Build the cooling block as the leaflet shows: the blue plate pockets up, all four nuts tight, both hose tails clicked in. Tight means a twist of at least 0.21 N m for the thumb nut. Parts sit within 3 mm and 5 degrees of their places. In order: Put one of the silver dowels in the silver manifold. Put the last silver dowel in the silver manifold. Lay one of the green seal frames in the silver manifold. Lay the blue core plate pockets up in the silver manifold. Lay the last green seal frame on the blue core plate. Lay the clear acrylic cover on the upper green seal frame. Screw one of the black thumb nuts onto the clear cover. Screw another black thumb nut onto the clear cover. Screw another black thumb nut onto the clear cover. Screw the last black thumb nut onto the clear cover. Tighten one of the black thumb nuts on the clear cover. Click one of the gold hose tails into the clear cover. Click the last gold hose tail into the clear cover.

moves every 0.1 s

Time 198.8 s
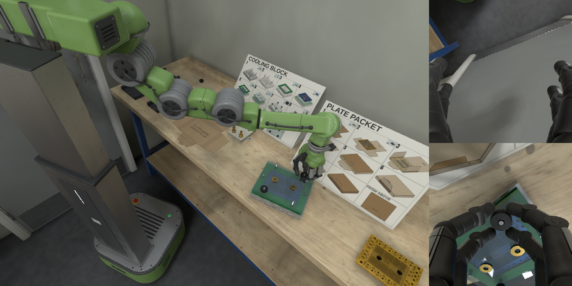C546 R585692392499600500538500408011t519487647i518514646m482513647r482486646e510622404 L287712497500600500407500464126t518574647i518426647m482426647r482574647e347675457

Rt500505500m500495500r500505500
Rt500506500i500495500m500495500r500505500
Rt500500499i500501500m500495500r500505500
R498499500500503499500i500501500m500495500r500505500
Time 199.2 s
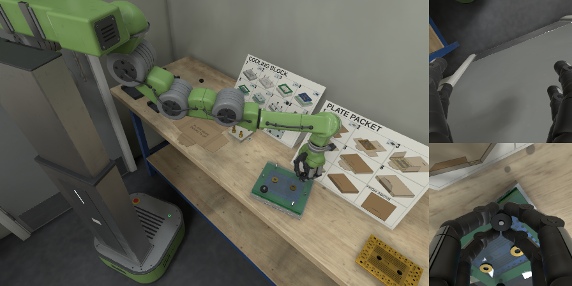C546 R586692392499600500538500408005t519491647i518512647m482508647r482492647e510622404 L287712497500600500407500464126t518574647i518426647m482426647r482574647e347675457

R498500500500522499500t500505498i500494498m500495498r500504498
R498500500500543500500t500511497i500486495m500488494r500510495
R499499499500552500500t500515494i500480491m500482490r500516491
R499499499500554500500t499516493i500479490m500480489r500518490
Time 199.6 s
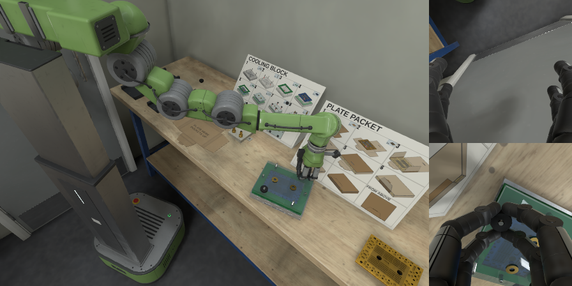C546 R586692392500600500486500401000t519494646i518508646m482506646r482494646e510625404 L287712497500600500407500464126t518574647i518426647m482426647r482574647e347675457

R498498500500554500500t499516491i500478488m500478487r500521488
R498498501500554500500t499513493i500481489m500477487r500521488
R498498501500554500500i500480489r500522488
R498498500500554499500
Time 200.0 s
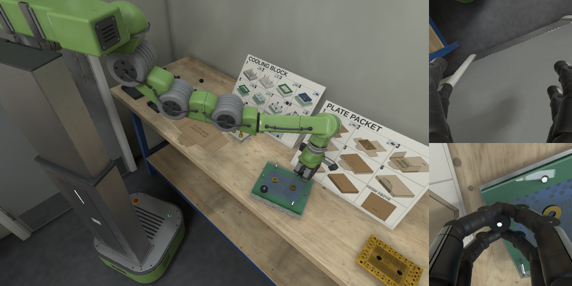C546 R586692391499600500418500443000t520498645i518505645m482505646r482495645e510628404 L287712497500600500407500464126t518574647i518426647m482426647r482574647e346675457

R498498500500554499500
R498498500500554500500
R499498500500553500500
R499498500500554500500
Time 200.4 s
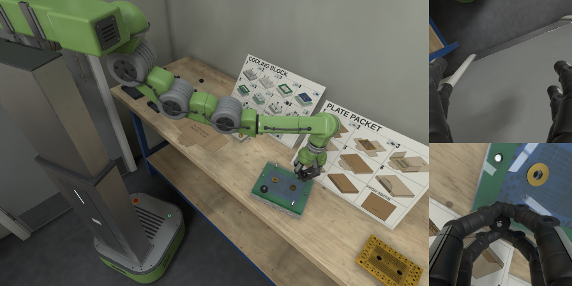C546 R586692392500600500402500521000t520498645i518505645m482505646r482495645e509630404 L287712497500600500407500464126t518574647i518426647m482426647r482574647e346675457

R498498499500554500500
R498498499500553500500
R498498499500554500500
R498498499500554500500
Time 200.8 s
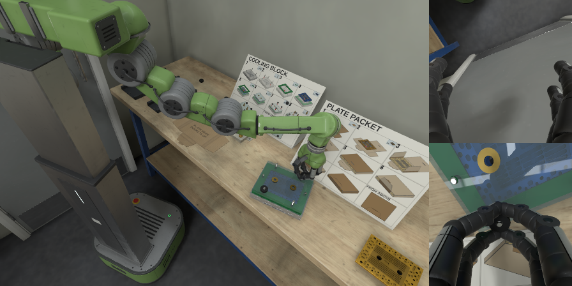C546 R586692392500600500449500586000t520497645i518505645m482505646r482495645e509632405 L287712497500600500407500464126t518574647i518426647m482426647r482574647e346675457

R498498499500554500500
R498498499500553500500
R498498499500553500500
R497498499500554500500
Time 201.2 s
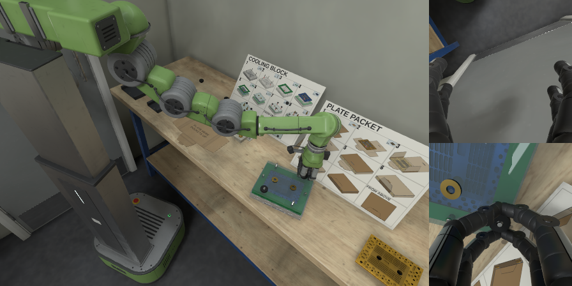C546 R586692392500600500528500596000t520498645i518505645m482505646r482495645e509633405 L287712497500600500407500464126t518574647i518426647m482426647r482574647e346675457

R497498499500554500500
R497498499500551500500
R497498499500539500500
R497498499500525500500
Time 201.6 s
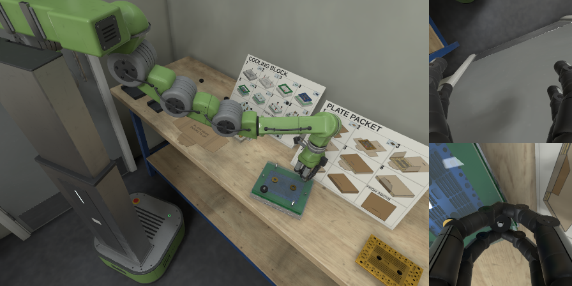C546 R586692392500600499585500553000t520499645i518505645m482506646r482495645e510633405 L287712497500600500407500464126t518574647i518426647m482426647r482574647e346675457

R497498499500519500500
R498498499500518500500
R498498500500517500500
R497498500500517500500
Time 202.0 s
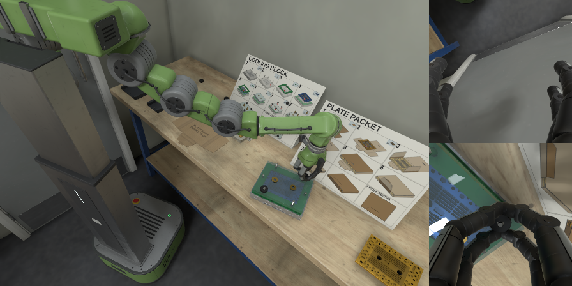C546 R586692392500600499596501527000t520499644i518506645m482506646r482495645e510633405 L287712497500600500407500464126t518574647i518426647m482426647r482574647e346675457

R497498499500518500500
R498498499500518500500
R498498500500517499500
R497498500500517499500
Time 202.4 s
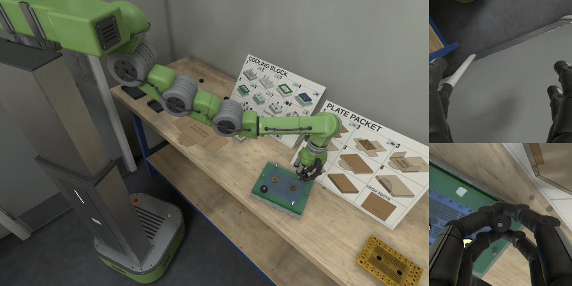C546 R586692392500600499600500501000t520499644i518506645m482506646r482495645e510634405 L287712497500600500407500464126t518574647i518426647m482426647r482574647e346675457

R498498499500518500500
R498498499500520500500
R498498500500532500500
R498498500500543500500t498507496i500485492m500485492r500513493
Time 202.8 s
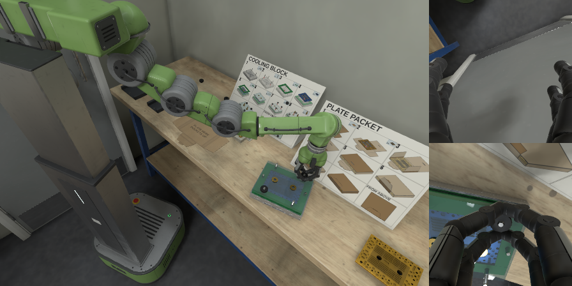C546 R586692392500600499593500464000t520499644i518506645m482504645r482497645e510634405 L287712497500600500407500464126t518574647i518426647m482426647r482574647e346675457

R498498500500530500500t498509496i500483491m500483491r500515492
Rt499511494i500481489m500481489r500517490
Rt499512493i500479488m500479487r500520488
Rt499513493
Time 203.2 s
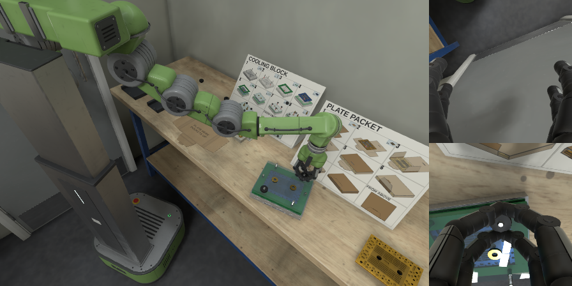C546 R586692392499600500581500441000t520499644i518506645m482503645r482497645e510634404 L287712497500600500407500464126t518574647i518426647m482426647r482574647e346675457

Rt499512493m500479488
Rt499505497i500486493m500487493r500512493
R498497499500496500500t499492501i500500499m500502499r500497499
R498497499500476500500t499483502i500511501m500513501r500487501
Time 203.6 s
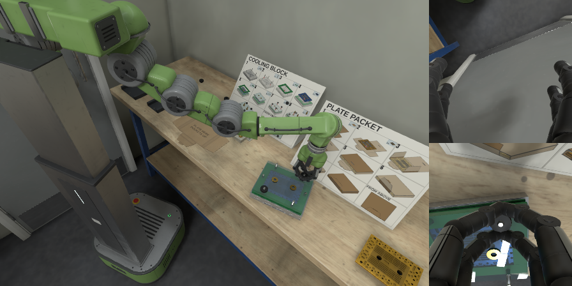C546 R586692391499600500585500447000t520498644i518506645m482504644r482495644e510634404 L287712497500600500407500464126t518574647i518426647m482426647r482574647e346675457

R498497500500454500500t499481503i500513502m500515502r500485502
R498497500500443500500t498483503i500514502m500517503r500485503
R498499500500442500500t499494501r500492502
R499499499500443500500t499500500i500502500m500503500r500498500
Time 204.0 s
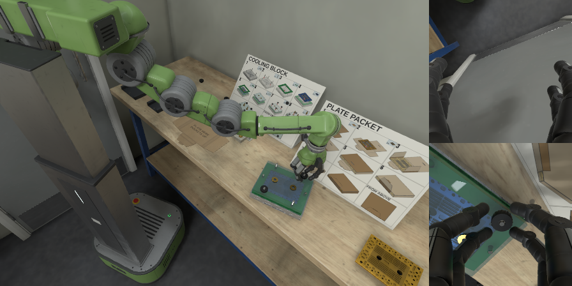C546 R585692392500600499596500528025t518479647i518520647m482520647r482480647e510633405 L287712497500600500407500464126t518574647i518426647m482426647r482574647e346675457

R500500499500442500500i500499500m500499500
R499500500500442500500i500498500
R498499500500442500500
R499498500500442500500i500499500
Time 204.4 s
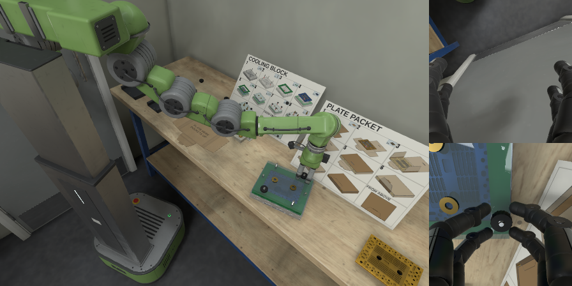C546 R586692391501600499539500592021t518481647i518519647m482518647r482482646e509633405 L287712497500600500407500464126t518574647i518426647m482426647r482574647e347675457

R499499500500443500500
R498500500500442500500
R499499500500442500500
R499499500500442500500
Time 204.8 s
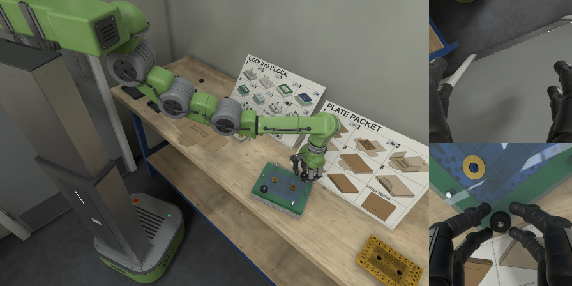C546 R586692391501600500454500589021t518481647i518518647m482518647r482482646e509632404 L287712497500600500407500464126t518574647i518426647m482426647r482574647e347675457

R499499500500443500500
R499499500500442500500
R498499500500442500500
R498498500500443500500
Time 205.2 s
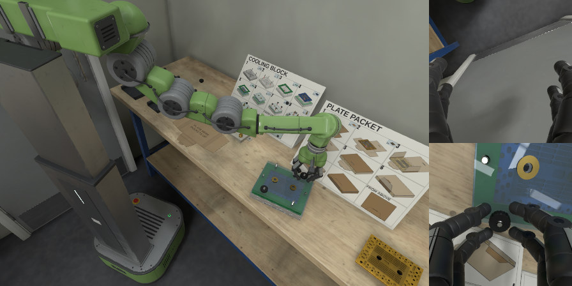C546 R585692392500600501402500521021t518481647i518518647m482518647r482482646e509630404 L287712497500600500407500464126t518574647i518426647m482426647r482574647e347675457

R499499499500442500500
R499499499500442499500
R499499500500443499500
R499499500500443500500
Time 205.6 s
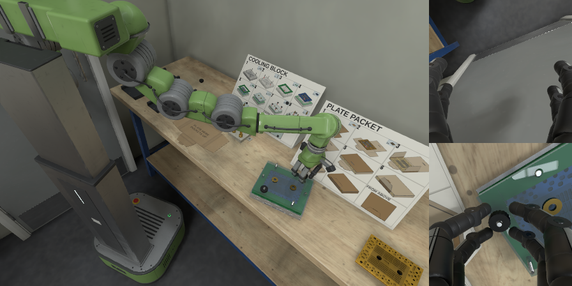C546 R586692391500600500422500438021t518481647i518518647m482518647r482482646e509628404 L287712497500600500407500464126t518574647i518426647m482426647r482574647e347675457

R499499500500442500500
R499499500500442500500
R499499500500442500500
R499498500500443500500
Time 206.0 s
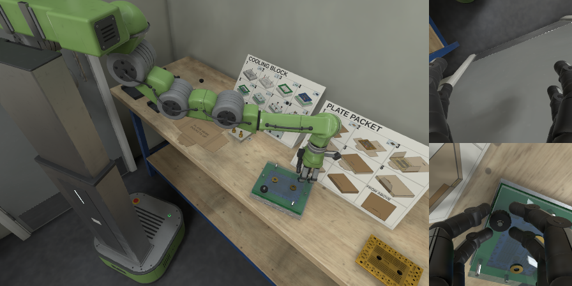C546 R586692391499600500498500400021t518481647i518518647m482518647r482482646e510624404 L287712497500600500407500464126t518574647i518426647m482426647r482574647e347675457

R499498500500446500500
R499499500501466500500
hold
hold
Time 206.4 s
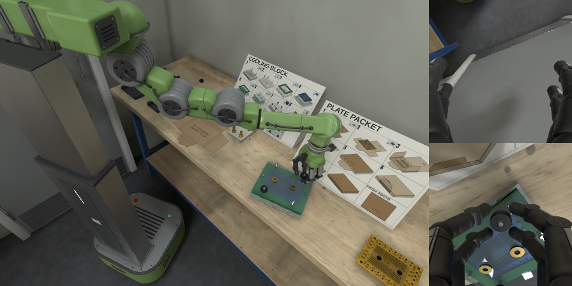C546 R586692392499600500539501408021t518481647i518518647m482518647r482482646e510622404 L287712497500600500407500464126t518574647i518426647m482426647r482574647e347675457

hold
Rt500505500i500494500m500494500r500504501
hold
Rt500505500m500494500r500505500
Rt500505500i500494500m500494500r500506500
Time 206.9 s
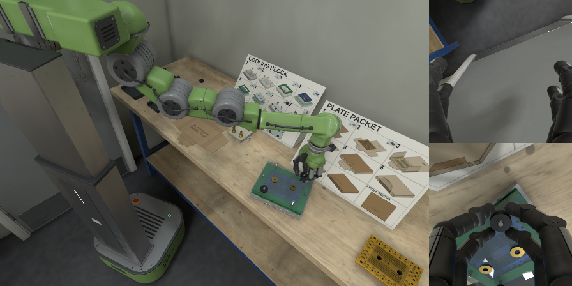C546 R586692392499600500538501408010t518487647i518513647m482513647r482486647e510622404 L287712497500600500407500464126t518574647i518426647m482426647r482574647e347675457

Rt500505500i500494500m500494500r500506500
Rt500505500i500494500m500494500r500506500
Rt500500499i500499499m500494499r500506499
Rt500502499i500497499m500497499r500504499
Rt500508497i500488495m500490495r500510495
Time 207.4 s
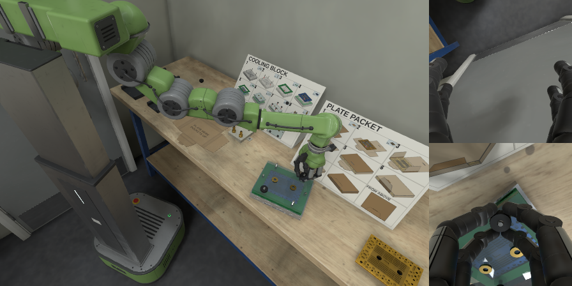C546 R586692392499600500538501408005t518489647i518510647m482508647r482491647e510622404 L287712497500600500407500464126t518574647i518426647m482426647r482574647e347675457

Rt500513494i500481491m500483491r500517491
R498499500500512499500t500513494i500480490m500483491r500517491
R498499500500534500500t500511495i500481491m500482491r500517492
R498498499500548500500i500484492m500484492r500515493
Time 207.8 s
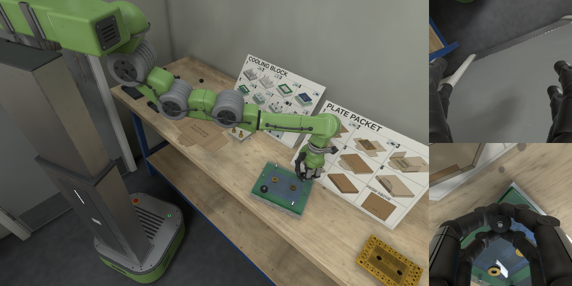C546 R586692391499600500515501401000t519494645i518506646m482505646r482494645e510623404 L287712497500600500407500464126t518574647i518426647m482426647r482574647e347675457

R498498500500553500500t500511495i500482491m500482491r500518491
R498498500500554500500t500513494i500479489m500480489r500520489
R498498500500554500500t499514492i500477487m500478487r500522487
R499498500500554500500
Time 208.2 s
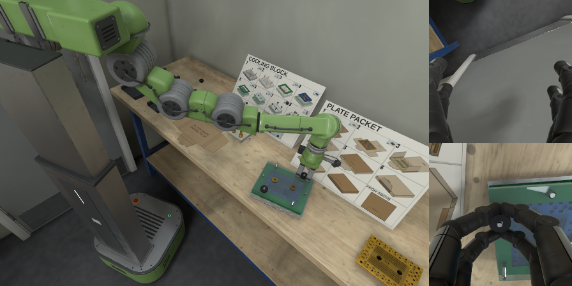C546 R586692391500600501438500421000t519494645i518506646m482505646r482494645e510627404 L287712497500600500407500464126t518574647i518426647m482426647r482574647e347675457

R499498500499553500500r500522488
R499498500499553500500m500478487
R499498499500554500500
R499498499500554500500
